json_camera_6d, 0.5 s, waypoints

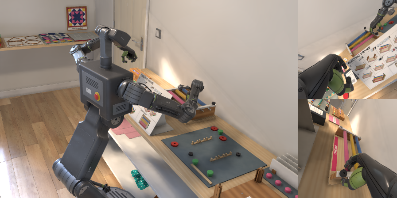R 272 42 2027, -6 90 44, 0 -44 90, 34, tips 15 22 125, 24 71 125, 7 71 125, -10 41 65, -21 39 59. L -137 -248 2054, -5 90 43, -89 15 -42, 16, tips 17 -26 107, 17 -69 108, 6 -44 74, -10 -40 66, -22 -39 60. Base. Camera 1857, 6 -90 -44
{"right": {"position": [0.272, 0.042, 2.027], "rotation": [-0.998, -0.058, -0.028, 0.000, -0.440, 0.898], "gripper": 0.034, "thumb": [0.015, 0.022, 0.125], "index": [0.024, 0.071, 0.125], "middle": [0.007, 0.071, 0.125], "ring": [-0.010, 0.041, 0.065], "little": [-0.021, 0.039, 0.059]}, "left": {"position": [-0.137, -0.248, 2.054], "rotation": [0.446, 0.409, -0.796, -0.893, 0.152, -0.423], "gripper": 0.016, "thumb": [0.017, -0.026, 0.107], "index": [0.017, -0.069, 0.108], "middle": [0.006, -0.044, 0.074], "ring": [-0.010, -0.040, 0.066], "little": [-0.022, -0.039, 0.060]}, "base": [0.000, 0.000, 0.000]}

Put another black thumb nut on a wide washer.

{"right": {"position": [0.272, 0.035, 2.023], "rotation": [-0.998, -0.058, -0.029, 0.000, -0.439, 0.898], "gripper": 0.035, "thumb": [0.014, 0.022, 0.125], "index": [0.023, 0.072, 0.125], "middle": [0.007, 0.071, 0.125], "ring": [-0.010, 0.041, 0.065], "little": [-0.021, 0.039, 0.059]}, "left": {"position": [-0.137, -0.248, 2.054], "rotation": [0.446, 0.410, -0.795, -0.893, 0.152, -0.423], "gripper": 0.016, "thumb": [0.017, -0.026, 0.107], "index": [0.017, -0.069, 0.108], "middle": [0.006, -0.044, 0.074], "ring": [-0.010, -0.040, 0.066], "little": [-0.021, -0.039, 0.059]}, "base": [0.000, 0.000, 0.000]}
